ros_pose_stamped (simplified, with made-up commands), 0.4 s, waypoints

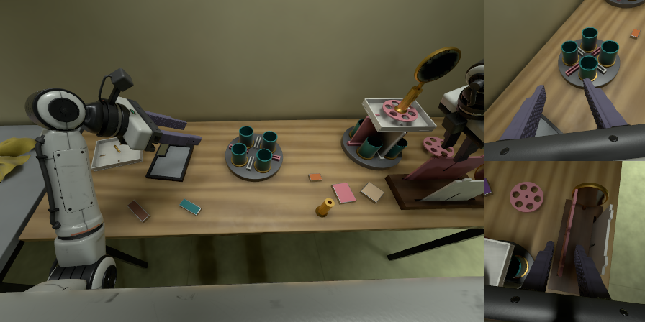R 445 -560 164, 3 -49 -87, -100 -6 0, 34. L 510 128 184, 46 -57 -68, -78 -62 0, 62. Base. Camera 143 -2 563, 58 -2 -81, -3 -100 0
right_pose: {position: {x: 0.4445, y: -0.5604, z: 0.1637}, orientation: {x: 0.703, y: -0.664, z: 0.186, w: 0.176}}
right_gripper: {position: 0.0336}
left_pose: {position: {x: 0.5102, y: 0.1280, z: 0.1839}, orientation: {x: 0.826, y: -0.399, z: 0.359, w: 0.171}}
left_gripper: {position: 0.0617}
base: {forward: 0.0000, left: 0.0000, turn_left: 0.000}

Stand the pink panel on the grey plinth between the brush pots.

right_pose: {position: {x: 0.4433, y: -0.5779, z: 0.1655}, orientation: {x: 0.682, y: -0.683, z: 0.184, w: 0.186}}
left_pose: {position: {x: 0.5103, y: 0.1281, z: 0.1839}, orientation: {x: 0.826, y: -0.399, z: 0.359, w: 0.171}}
